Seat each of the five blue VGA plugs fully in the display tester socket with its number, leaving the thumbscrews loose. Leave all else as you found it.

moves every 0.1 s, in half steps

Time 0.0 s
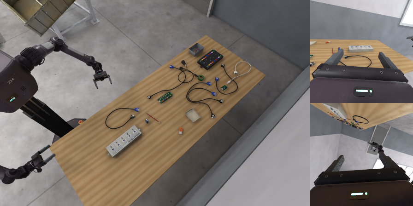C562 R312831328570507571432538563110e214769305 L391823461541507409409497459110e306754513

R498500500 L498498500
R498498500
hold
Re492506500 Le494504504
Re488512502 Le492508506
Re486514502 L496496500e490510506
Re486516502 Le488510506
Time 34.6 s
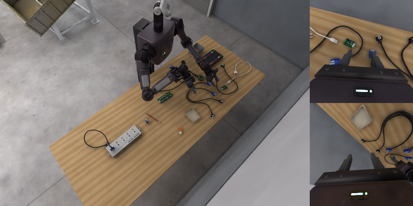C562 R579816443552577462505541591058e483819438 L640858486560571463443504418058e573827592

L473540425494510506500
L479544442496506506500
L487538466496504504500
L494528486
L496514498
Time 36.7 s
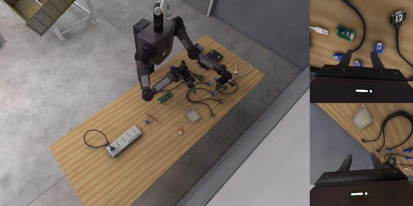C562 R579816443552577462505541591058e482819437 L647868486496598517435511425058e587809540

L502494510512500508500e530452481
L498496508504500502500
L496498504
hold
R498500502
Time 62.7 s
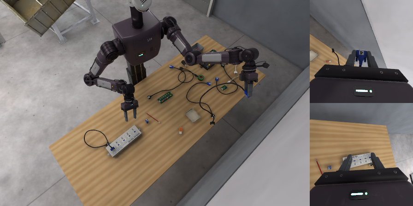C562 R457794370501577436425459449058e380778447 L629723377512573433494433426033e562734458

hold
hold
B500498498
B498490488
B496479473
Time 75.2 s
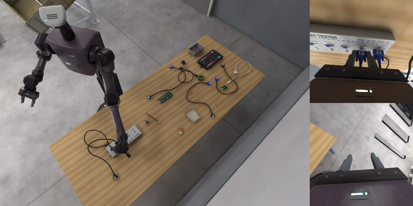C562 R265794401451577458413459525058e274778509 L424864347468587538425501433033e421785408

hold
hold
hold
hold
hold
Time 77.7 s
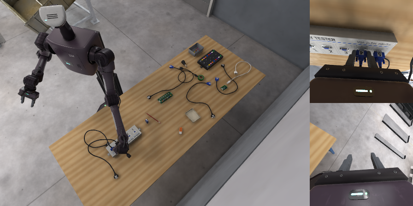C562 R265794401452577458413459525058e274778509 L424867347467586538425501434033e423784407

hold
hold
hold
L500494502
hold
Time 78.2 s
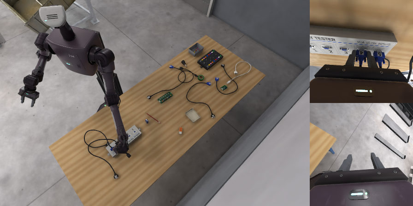C562 R265794401451577458413459525058e274778509 L424867347467587538425500434033e422785408

L500494502500500500510
hold
hold
hold
L500498502
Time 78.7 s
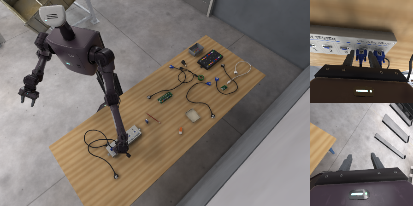C562 R265794402451577458413459525058e274778509 L424866347467587538425500434043e422784408

L506494494494500500500
L514488484484500500515
L527478469470500497500
L537464457460498493500
L547452459462490487500
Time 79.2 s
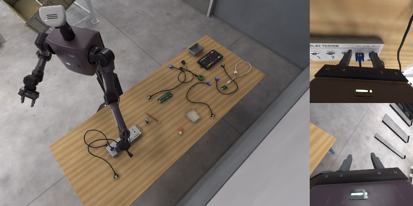C562 R265794401451577458413459525058e274778509 L430861340469593518426488434058e420787413

L549446467468482481500
L548446483480472478500
L546452499492462476500
L542464513500458476500
L538474523506456478500
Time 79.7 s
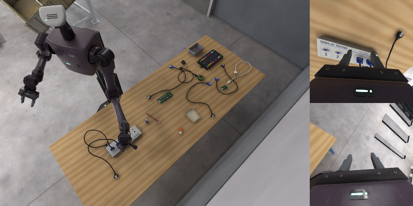C562 R265794401451577458413459525058e274778509 L442848336489599498445492417058e420792423

L537480529508456478500
L539484533506456476500
L539490537504456476500
L541492539504456476500
L543494541504456476500
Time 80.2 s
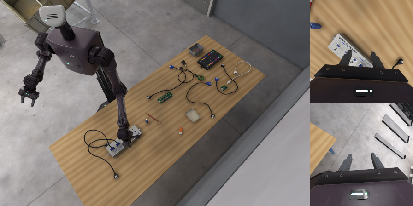C562 R265794401451577458413459525058e274778509 L453844345512599503485505401058e432793433

L543498541504458476500
L543500541503458474500
L543500543503456474500
L541504541502458476500
L537506535502464476500
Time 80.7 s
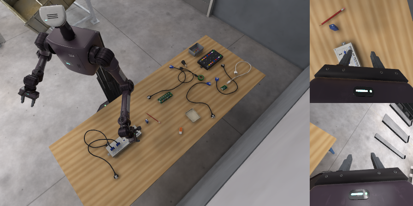C562 R265794401451577458413459525058e274778509 L466845357533593516531505405058e446791439

L525504527502474482500
L516504518500482488500
L506502510
hold
hold
hold
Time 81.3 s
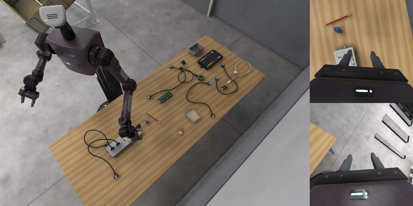C562 R265794401451577458413459525058e274778509 L469845360538590520542503409058e451789439

L500498502
B496504502
B489511506
B480519511
B473527516
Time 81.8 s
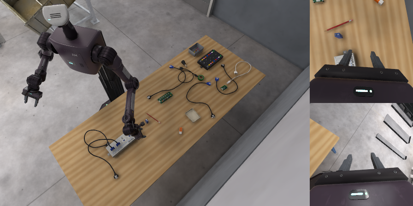C562 R273794402453577457412459523058e279778511 L479845366538590522544503410058e457789444

B467533519
B461538522
B457542524
B455544525
B454545526
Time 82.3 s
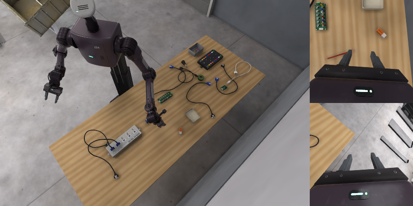C562 R310794409457577452410459515058e305778517 L518845392535590525552503415058e487789466

B454544526
B457542525
B460539523
B464535520
B470530517
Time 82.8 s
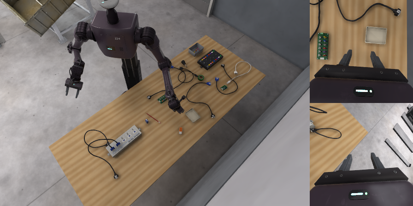C562 R343793418460576449409458508058e331778525 L551846418533590527559503419058e517789491

B477523514
B484516509
B492508504
B497504502
B495509505
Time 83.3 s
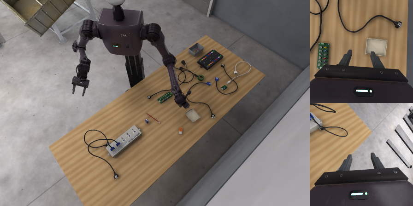C562 R354794422462577448409459505058e340779529 L563845428532590529561503421058e527789501

B488519509
B482529514
B477537518
B472543521
B468548523
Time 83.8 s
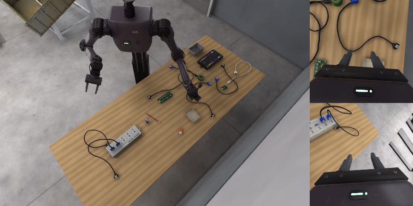C562 R382793427466576445409458499058e355777532 L590846447530590531566503425058e545789515

B466552525
B465554526
B465554526
B466552525
B468549524
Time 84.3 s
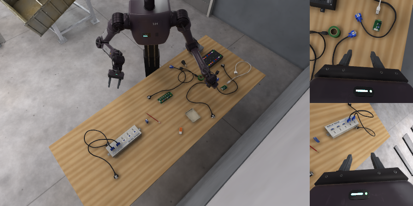C562 R423793439471576442410458490058e387778541 L628846479527590533573503432058e577789542

B471545522
B475539519
B480531516
B486523512
B491514507
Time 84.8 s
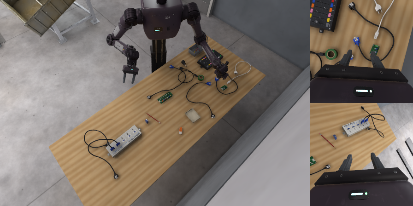C562 R447793448475576441410458484058e408779548 L649846501525590535578503437058e596789562

hold
hold
hold
hold
hold
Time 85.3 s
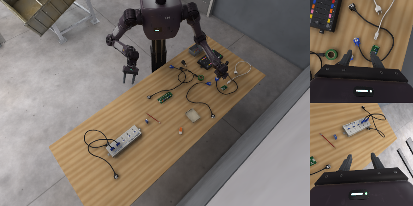C562 R447794447475577441410459484058e408778548 L648845501525590535578503437058e597789564

hold
hold
hold
hold
hold
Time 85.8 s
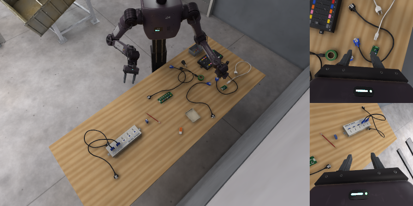C562 R447794447475577441410459484058e408778548 L649845501525590535578503437058e597789564

L500506508502494498500
L502516516506488496500
L503528526512480494500
L505542532518472492500
L505550536522466488500
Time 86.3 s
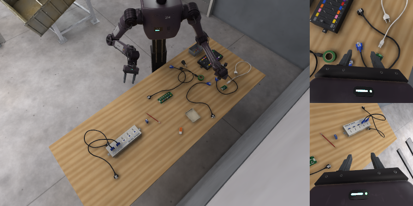C562 R447794448475577441410459484058e408778548 L650854507522584550588505453058e600788561

L505552538522464486500
L503552534520468486500
L503550528518474486500
L502540520512484490500
L500526512504494496500
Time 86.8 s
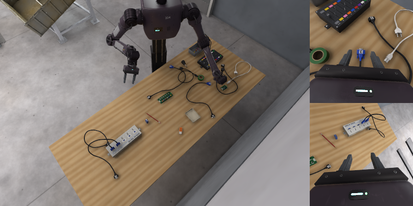C562 R447794447475577441410459484058e408778548 L651867514516572567597500476058e602786547

L498512506500498498500
L498502502
hold
hold
L500506504
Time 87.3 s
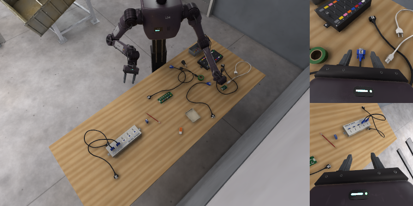C562 R447794448475577441410459484058e408778548 L651868515517572567597500477058e602786546

L500516510500500502500
L502524514
L502530516
L502530514
L502526510
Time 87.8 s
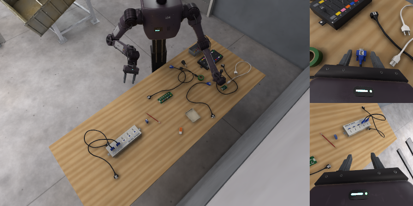C562 R447794448475577441410459484058e408778548 L652875518516572568597501477058e601786543

L500518506
L500510504
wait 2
L498498502500500500460
L498498502500500500460
L498498502500500500460
